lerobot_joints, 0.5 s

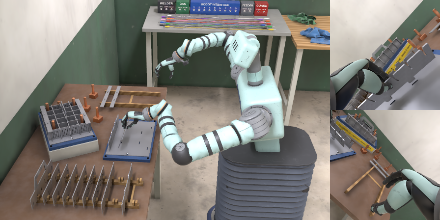R joints 54 101 -28 128 92 -74 76, 496 -321 168, 14 0 -99, 99 0 14, 52, tips 13 7 105, 18 72 105, 3 72 105. L joints 75 34 -57 99 37 -97 105, 645 39 79, 48 0 -87, -87 -2 -48, 0, tips 12 -33 104, 18 -44 105, 3 -45 105. Torso joints 178. Base. Camera 353 1553 1105, 6 -85 -52, -100 -8 0
{"right_j1.pos": 54.5, "right_j2.pos": 100.9, "right_j3.pos": -28.1, "right_j4.pos": 127.8, "right_j5.pos": 92.3, "right_j6.pos": -74.4, "right_j7.pos": 76.4, "right_grip.pos": 65, "right_thumb_x.pos": 12.7, "right_thumb_y.pos": 7.1, "right_thumb_z.pos": 104.6, "right_index_x.pos": 17.6, "right_index_y.pos": 72.0, "right_index_z.pos": 105.3, "right_middle_x.pos": 3.4, "right_middle_y.pos": 72.1, "right_middle_z.pos": 105.2, "left_j1.pos": 75.2, "left_j2.pos": 34.2, "left_j3.pos": -57.1, "left_j4.pos": 99.2, "left_j5.pos": 37.3, "left_j6.pos": -96.9, "left_j7.pos": 104.9, "left_grip.pos": 0, "left_thumb_x.pos": 12.4, "left_thumb_y.pos": -33.5, "left_thumb_z.pos": 103.9, "left_index_x.pos": 17.6, "left_index_y.pos": -43.8, "left_index_z.pos": 105.1, "left_middle_x.pos": 3.2, "left_middle_y.pos": -45.3, "left_middle_z.pos": 105.1, "t1.pos": 178.3, "forward.pos": 0.0, "left.pos": 0.0, "turn_left.pos": 0.0}

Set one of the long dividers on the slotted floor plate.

{"right_j1.pos": 54.5, "right_j2.pos": 100.9, "right_j3.pos": -28.1, "right_j4.pos": 127.8, "right_j5.pos": 92.3, "right_j6.pos": -74.4, "right_j7.pos": 76.3, "right_grip.pos": 65, "right_thumb_x.pos": 12.8, "right_thumb_y.pos": 7.1, "right_thumb_z.pos": 104.6, "right_index_x.pos": 17.6, "right_index_y.pos": 72.1, "right_index_z.pos": 105.3, "right_middle_x.pos": 3.4, "right_middle_y.pos": 71.9, "right_middle_z.pos": 105.1, "left_j1.pos": 74.2, "left_j2.pos": 33.3, "left_j3.pos": -57.5, "left_j4.pos": 98.7, "left_j5.pos": 34.2, "left_j6.pos": -97.2, "left_j7.pos": 107.1, "left_grip.pos": 0, "left_thumb_x.pos": 13.7, "left_thumb_y.pos": -45.3, "left_thumb_z.pos": 99.4, "left_index_x.pos": 16.9, "left_index_y.pos": -35.2, "left_index_z.pos": 101.4, "left_middle_x.pos": 3.5, "left_middle_y.pos": -41.3, "left_middle_z.pos": 103.2, "t1.pos": 178.3, "forward.pos": 0.0, "left.pos": 0.2, "turn_left.pos": 0.0}
